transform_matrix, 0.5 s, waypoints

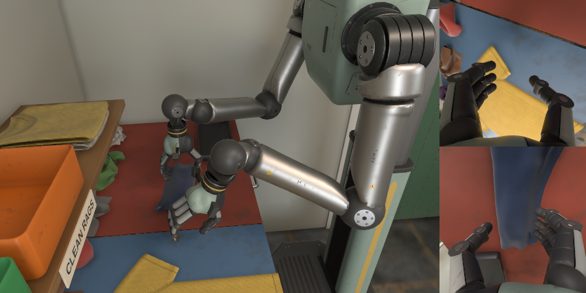R 521 -30 867, 0 0 -100, 100 0 0, 74, tips 0 -46 145, 23 45 147, 0 45 147, -23 45 147. L 491 257 902, 42 -1 -91, -88 -26 -40, 58, tips 0 39 145, 23 -37 147, 0 -37 147, -23 -37 147. Base. Camera 444 830 1511, -5 -84 -54, -100 7 -3
right matrix: 0.000 1.000 0.001 0.521 1.000 0.000 -0.004 -0.030 -0.004 0.001 -1.000 0.867; gripper: 0.074; thumb: 0.000 -0.046 0.145; index: 0.023 0.045 0.147; middle: 0.000 0.045 0.147; ring: -0.023 0.045 0.147
left matrix: 0.235 -0.877 0.419 0.491 -0.965 -0.264 -0.010 0.257 0.120 -0.402 -0.908 0.902; gripper: 0.058; thumb: 0.000 0.039 0.145; index: 0.023 -0.037 0.147; middle: 0.000 -0.037 0.147; ring: -0.023 -0.037 0.147
base: 0.000 0.000 0.000

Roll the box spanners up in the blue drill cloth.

right matrix: -0.002 1.000 0.001 0.519 1.000 0.002 -0.003 -0.028 -0.003 0.001 -1.000 0.867; gripper: 0.098; thumb: 0.000 -0.058 0.145; index: 0.023 0.057 0.147; middle: 0.000 0.057 0.147; ring: -0.023 0.057 0.147
left matrix: 0.237 -0.876 0.419 0.488 -0.964 -0.265 -0.010 0.261 0.120 -0.402 -0.908 0.902; gripper: 0.060; thumb: 0.000 0.040 0.145; index: 0.023 -0.038 0.147; middle: 0.000 -0.038 0.147; ring: -0.023 -0.038 0.147
base: -0.001 0.000 0.000
